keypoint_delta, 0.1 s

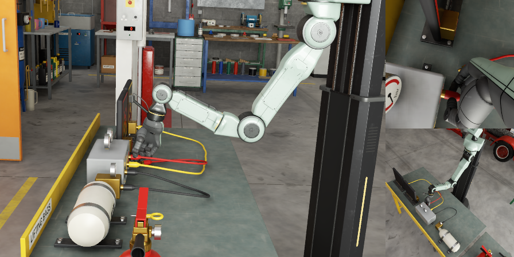R -186 583 1760, -39 71 -59, 12 68 73, 1, tips 18 44 126, 24 74 130, 8 54 76, -14 52 67. Base. Camera 632, 1 25 97, 100 -5 0

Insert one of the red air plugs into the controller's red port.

R491496498500501502498495495t509527481i508465477m500500500r500500500 B500500500
